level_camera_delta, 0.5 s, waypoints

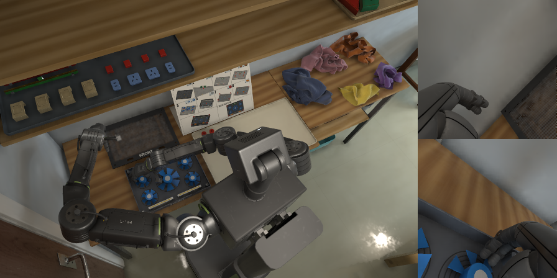R -260 1330 492, -3 100 0, -100 -2 -10, 46, tips 12 9 104, 20 68 105, 6 67 105, -8 35 50, -18 34 45. L -375 1078 565, 0 100 0, 34 0 -94, 81, tips 13 11 103, 20 -89 104, 5 -90 105, -9 -33 55, -18 -33 50. Base. Camera 1362, 4 88 47, 100 -4 0

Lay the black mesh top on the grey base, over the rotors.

R500457501t500500499i500501500m500501500r500499505l500499504 L495502498500498500500t500500500i500500500m500500500r500500500l500500501 B500500500
